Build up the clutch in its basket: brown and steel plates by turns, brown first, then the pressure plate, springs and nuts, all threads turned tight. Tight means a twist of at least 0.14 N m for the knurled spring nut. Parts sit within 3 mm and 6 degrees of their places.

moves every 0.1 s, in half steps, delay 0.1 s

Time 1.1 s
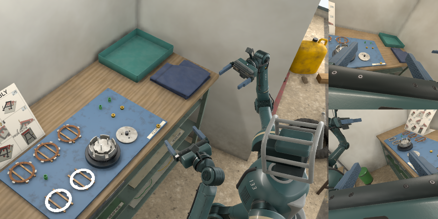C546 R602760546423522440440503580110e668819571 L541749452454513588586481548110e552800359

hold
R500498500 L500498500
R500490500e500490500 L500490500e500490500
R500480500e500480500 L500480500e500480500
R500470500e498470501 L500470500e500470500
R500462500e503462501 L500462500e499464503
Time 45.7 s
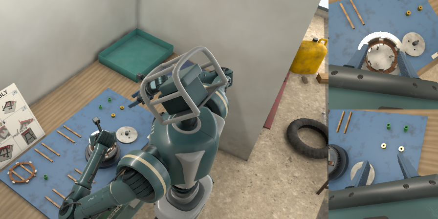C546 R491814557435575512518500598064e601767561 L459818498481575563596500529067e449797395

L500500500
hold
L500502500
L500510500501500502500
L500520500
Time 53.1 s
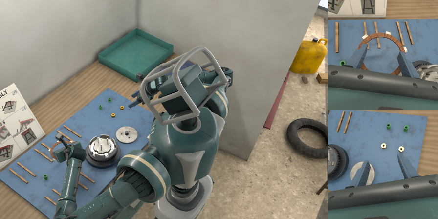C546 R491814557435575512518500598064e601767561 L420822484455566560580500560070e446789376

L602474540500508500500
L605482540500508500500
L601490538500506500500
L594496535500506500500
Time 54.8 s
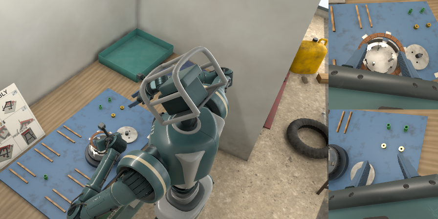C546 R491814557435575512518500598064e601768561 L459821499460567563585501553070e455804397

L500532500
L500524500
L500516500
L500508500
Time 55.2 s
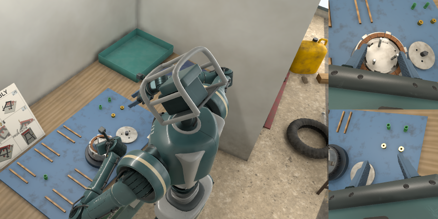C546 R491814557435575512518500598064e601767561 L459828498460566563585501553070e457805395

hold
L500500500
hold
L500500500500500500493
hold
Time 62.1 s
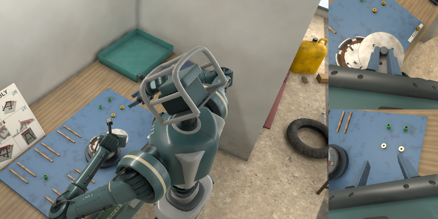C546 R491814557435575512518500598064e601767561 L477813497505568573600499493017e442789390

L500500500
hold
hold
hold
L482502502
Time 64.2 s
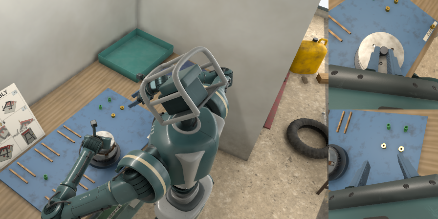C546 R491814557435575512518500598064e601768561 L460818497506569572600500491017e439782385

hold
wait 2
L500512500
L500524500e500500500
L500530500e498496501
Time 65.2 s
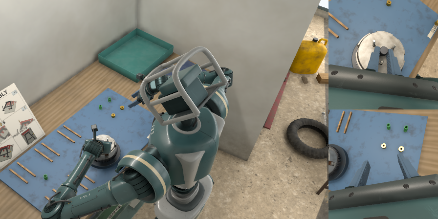C546 R491814557435575512518500598064e601768561 L460826497506569572600500491017e438782386

L500510500e496494505
L500504500
hold
hold
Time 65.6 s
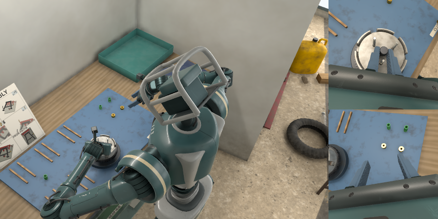C546 R491814557435575512518500598064e601768561 L460828497506569572600500491017e438781386

hold
L500500500500500500510
L500500500500500500505
hold
hold
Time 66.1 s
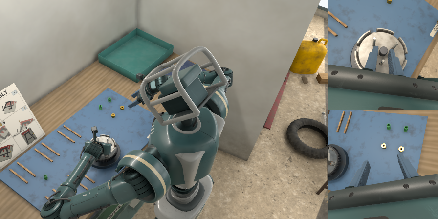C546 R491814557435575512518500598064e601767561 L460828497506569572600500491022e438781386

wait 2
L500478500
L500452500
L500422500
L495414496498498501500
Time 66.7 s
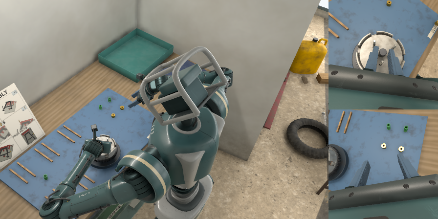C546 R491814557435575512518500598064e601767561 L460823497506569572600501492022e437779386

L472438480498490501500
L448480463499480498500
L430516446499470498500
L420534438500464500500
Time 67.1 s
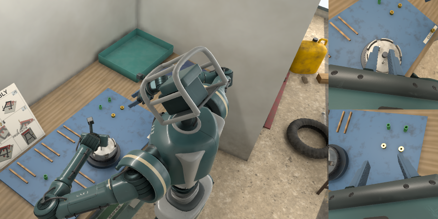C546 R491814557435575512518500598064e601767561 L455811493500570572600501499022e435772382

L416542436500462500500
L414544437499464498500
L413544436499464498500
L415544435500464500500
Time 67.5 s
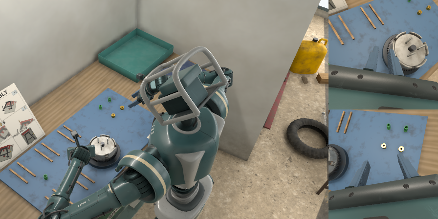C546 R491814557435575512518500598064e601767561 L440818482484570570598500522022e439772369

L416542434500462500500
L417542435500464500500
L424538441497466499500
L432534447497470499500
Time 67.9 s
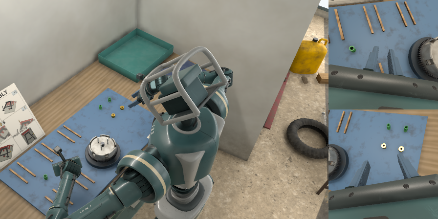C546 R491814557435575512518500598064e601767561 L419828466465570562587500549022e444771360

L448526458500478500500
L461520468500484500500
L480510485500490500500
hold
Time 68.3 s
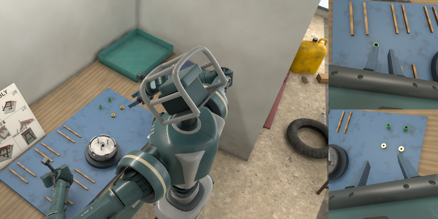C546 R491814557435575512518500598064e601767561 L408833457455570555577500564022e445771357

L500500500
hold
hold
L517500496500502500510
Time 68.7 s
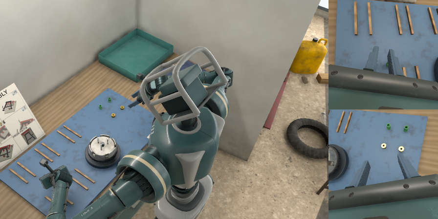C546 R491814557435575512518500598064e601767561 L407834456454571554576500565022e446771357

L535500491499502498500
L548500485496504498500
L550500485
L543502488499502498500
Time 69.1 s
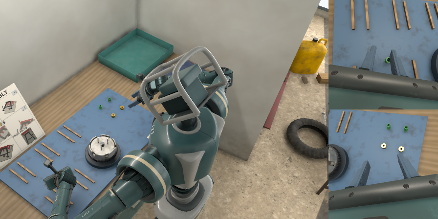C546 R491814557435575512518500598064e601767561 L413834454455571554577500564032e447771355

L532500490499502498500
L515500494
L506500498
hold
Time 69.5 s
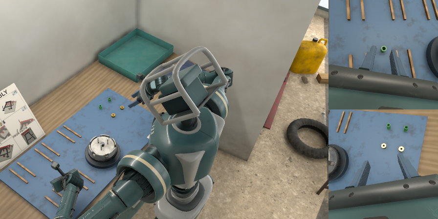C546 R491814557435575512518500598064e601767561 L420834452457572554578500563032e448770353

hold
L500516507
L497532514499500498500
L492542520
L484542523
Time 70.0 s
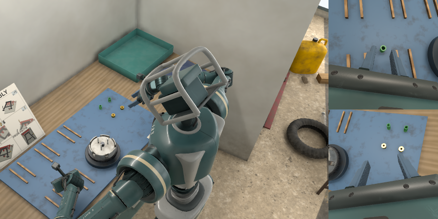C546 R491814557435575512518500598064e601767561 L420837454457573553578500563032e448772354

L486536522
L490524517
L494512509
hold
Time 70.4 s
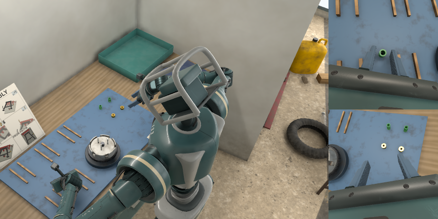C546 R491814557435575512518500598064e601767561 L417844458457573553578500563032e447777360

hold
hold
L500500500500500500480
hold
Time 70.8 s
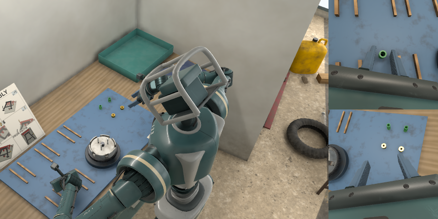C546 R491814557435575512518500598064e601767561 L416845458457573553578500563031e447778360

hold
hold
hold
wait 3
L503478501500504500500
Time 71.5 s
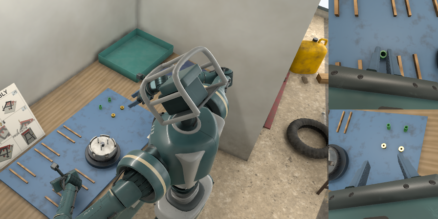C546 R491814557435575512518500598064e601767561 L416845458457573553578500563015e447778360

L508454504500510500500
L528440524500516500500
L552442542500520500500
L570444557500520500500
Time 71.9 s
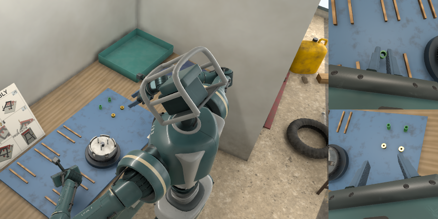C546 R491814557435575512518500598064e601767561 L421836462462573557583500556015e446774359

L578448561500520500500
L580450564500522500500
L581452563500522500500
L581454563500522500500
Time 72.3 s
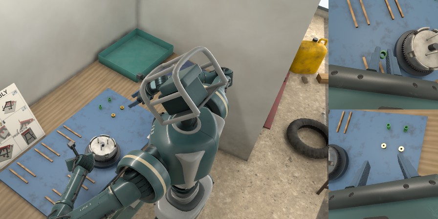C546 R491814557435575512518500598064e601767561 L437825474471573562590500543015e442775366

L580454562500522500500
L571460555500520500500
L561470548500516500500
L547482538502512499500
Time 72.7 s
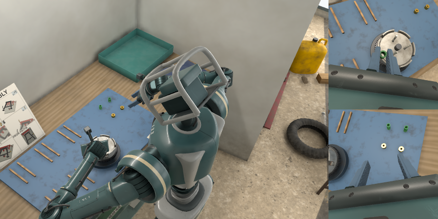C546 R491814557435575512518500598064e601767561 L453816487480573565596500529015e438778379

L535490527
L519498514500502500500
hold
hold
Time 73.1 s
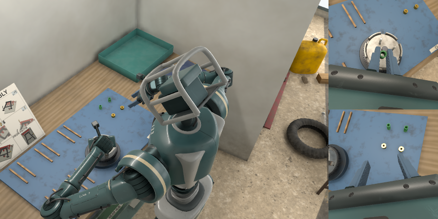C546 R491814557435575512518500598064e601767561 L459815491483573566597500525015e438781388

hold
L499508506
L500518507501500502500e509516503
L501530504
L498536501
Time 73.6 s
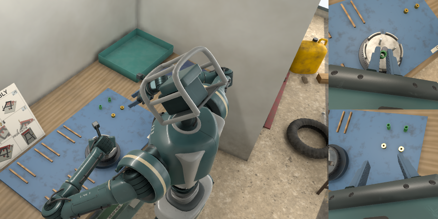C546 R491814557435575512518500598064e601767561 L459816492483573566597500525015e438782388

L500536500
L500534500
L500528500
L500520500
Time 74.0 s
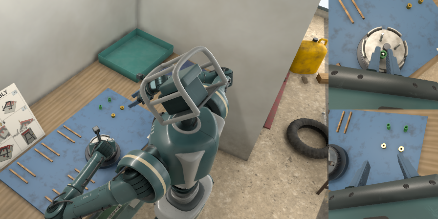C546 R491814557435575512518500598064e601767561 L459825492483573566597500525015e440785387

hold
hold
hold
hold
L500500500500500500506
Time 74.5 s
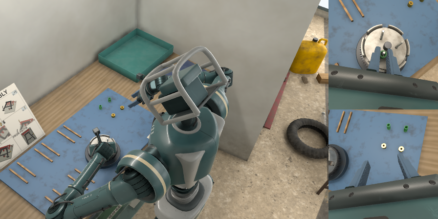C546 R491814557435575512518500598064e601767561 L459826492483573566597500525015e441786387

hold
hold
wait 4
R500500500500500500468 L500476500
L499450498
